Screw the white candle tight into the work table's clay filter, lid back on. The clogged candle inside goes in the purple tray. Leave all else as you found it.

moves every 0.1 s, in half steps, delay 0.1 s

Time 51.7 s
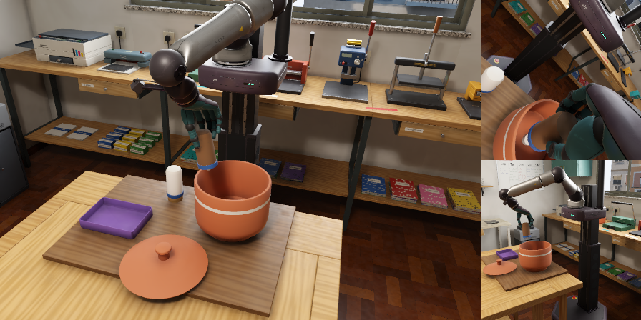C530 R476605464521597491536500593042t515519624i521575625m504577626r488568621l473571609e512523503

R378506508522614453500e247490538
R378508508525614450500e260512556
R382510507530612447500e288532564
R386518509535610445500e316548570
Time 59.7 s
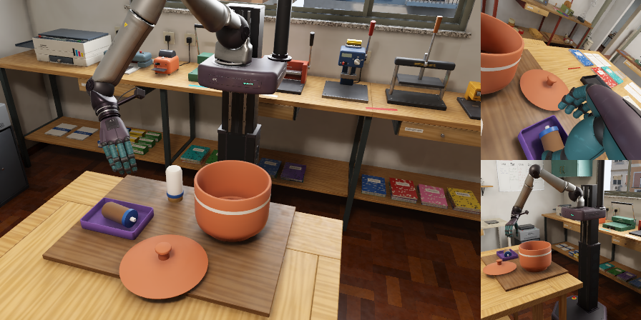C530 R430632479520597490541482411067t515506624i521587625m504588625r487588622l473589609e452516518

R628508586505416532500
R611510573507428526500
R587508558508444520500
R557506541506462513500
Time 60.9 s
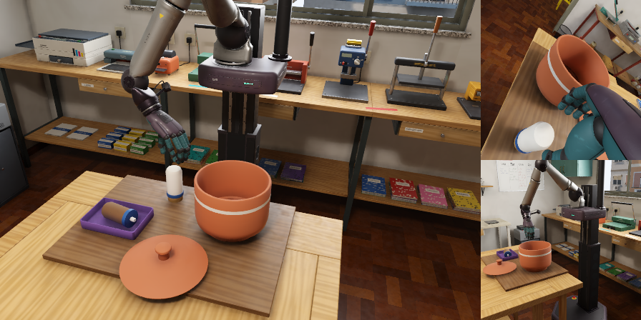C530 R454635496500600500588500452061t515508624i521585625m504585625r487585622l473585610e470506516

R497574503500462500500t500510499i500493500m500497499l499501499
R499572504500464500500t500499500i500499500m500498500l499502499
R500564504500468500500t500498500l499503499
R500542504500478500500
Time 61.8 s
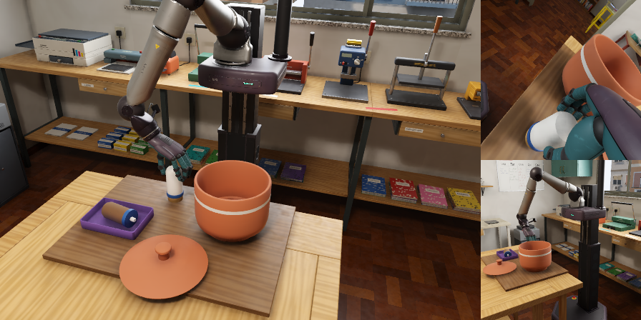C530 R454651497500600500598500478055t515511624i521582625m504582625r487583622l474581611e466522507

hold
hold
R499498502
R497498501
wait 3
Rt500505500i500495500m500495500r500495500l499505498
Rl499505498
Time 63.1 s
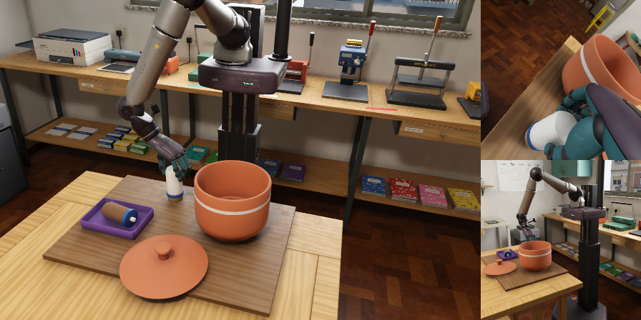C530 R454651496500600500598500478047t515516624i521578625m504577625r487576622l474582611e466522507

Rt501523495i500487498m500494498
Rt502532491i500483497m500490497
R499496502
R501480503500498500500t503531491i499481496m500488497r500497500l500498500
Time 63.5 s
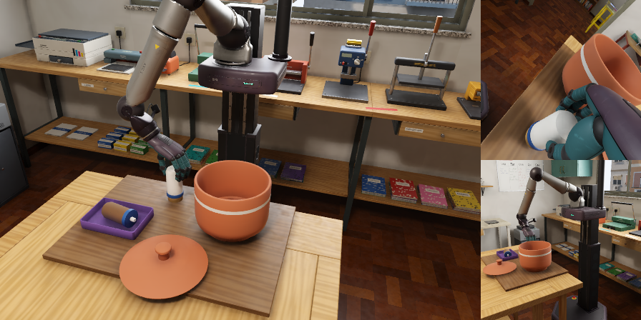C530 R454651496500600500598500478042t515520624i522577625m504578625r487573622l473574609e466522507

R501458503500490500500m501487497
R501434503498462499500
R499416502498428499500
R500404500500398500500
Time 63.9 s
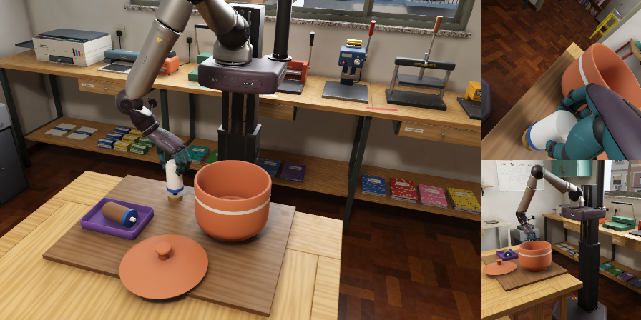C530 R454644497500600500599500489042t515520624i521576625m504577625r487570622l473572609e468518508

R500396500502382501500
R500392500502374501500
R499390502502370501500e596458510
R504394500502370501500e632474502
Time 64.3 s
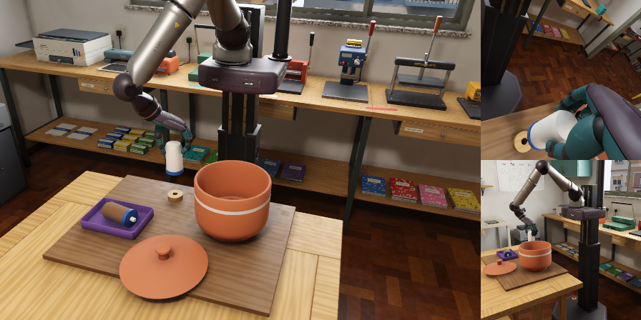C530 R454627496500600499585500553042t516520624i521576625m504577625r487570622l473572609e479511510

R513402494502370501500e665492499
R525414484502370501500e687508503
R534428476502368501500e697522516
R545442470502368501500e702536530
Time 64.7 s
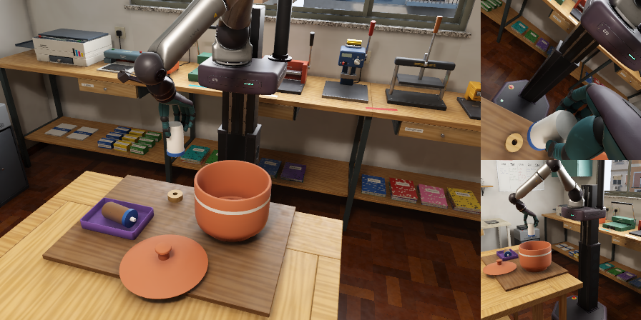C530 R456612495500600499527501596042t516520624i521576625m504577625r487570622l473572609e503507511

R556456463502368501500e701552545
R569470453502370501500e698564563
R577482448500370500500e687578576
R584490441500370500500e673588590
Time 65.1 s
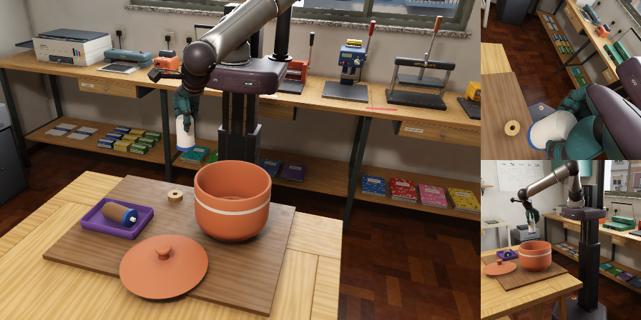C530 R466605488500600500453500588042t516520624i521576625m504577625r487570622l473572609e536514518

R586494440499370502500e651588599
R587496438499370502500e624574604
R587496438499370502500e588530603
R586496440499370502500e548478595
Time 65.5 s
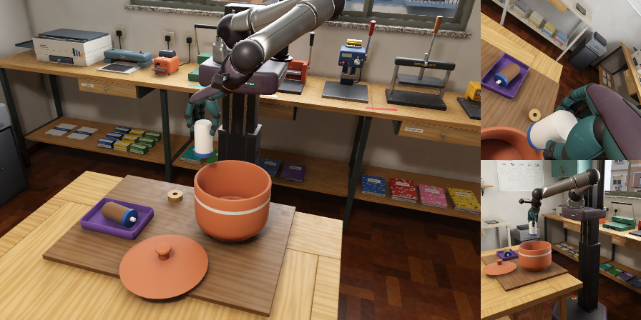C530 R480605478500600500406500533042t516520624i521576625m504577625r487570622l473572609e562527533

R584498441500372500500e513434580
R577506448500374500500e479404556
R569516453498384499500
R551530466498418499500
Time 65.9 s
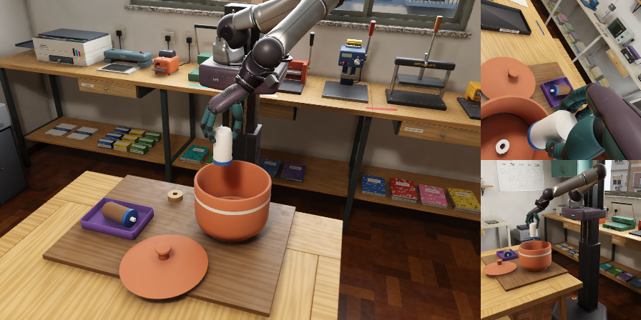C530 R494605468500600501408500461042t516520624i521576625m504577625r487570622l473572609e566520547

R536540477
R519534488
hold
hold
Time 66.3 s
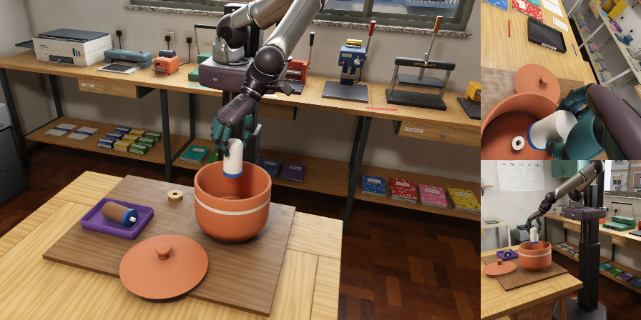C530 R500611464500600500422500437042t516520624i521576625m504577625r487570622l473572609e561512546

hold
hold
R499498504
R499502504
R499518504
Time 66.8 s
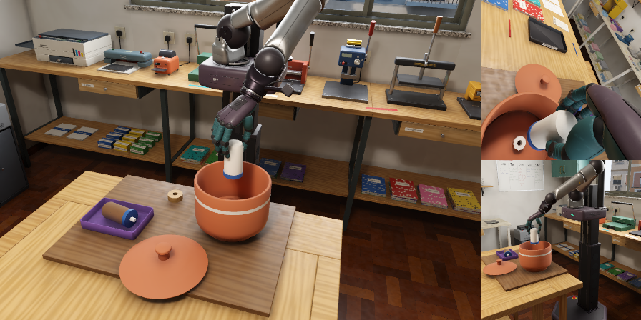C530 R500611464500600500422500438042t516520624i521576625m504577625r487570622l473572609e561512546

R499538504
R499566504
R499588504
R499600504
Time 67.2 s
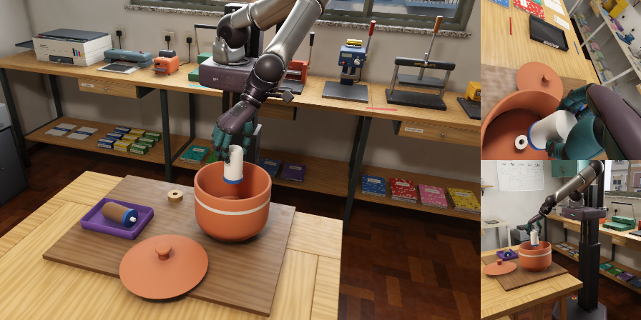C530 R501617464500600500422500438042t516520624i521576625m504577625r487570622l473572609e561515543

R497600503
R499586504
R499568504
R499548504
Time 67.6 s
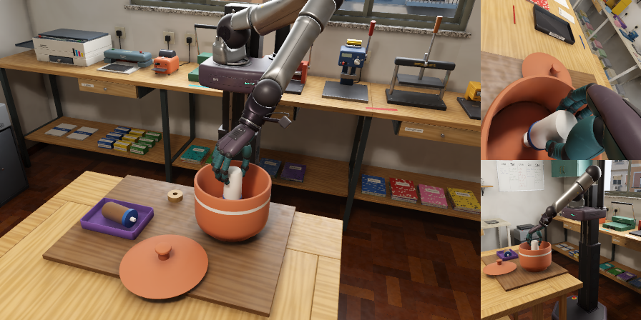C530 R501634464500600500422500438042t516520624i521576625m504577625r487570622l473572609e562524536

R499532504
R499522504
R497516503
R497510501
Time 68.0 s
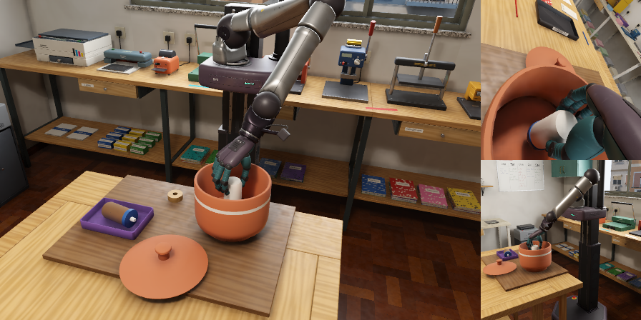C530 R501641464500600500422500438042t516520624i521576625m504577625r487570622l473572609e562528532

R499504502
hold
hold
R497502501500538500500
